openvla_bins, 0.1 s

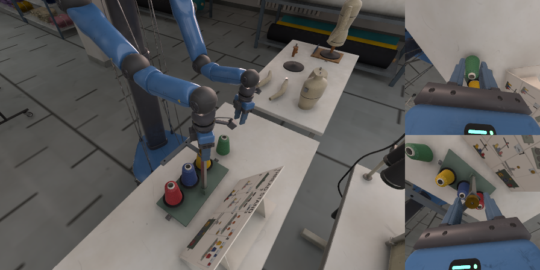R 5 56 730, 1 67 74, 20 72 -66, 50. L 183 -78 1021, -7 70 71, 47 65 -60, 34. Base. Camera 884, -1 -68 -74

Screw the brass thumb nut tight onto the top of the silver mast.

128 124 123 128 128 128 135 128 128 128 128 128 128 92 128 128 128
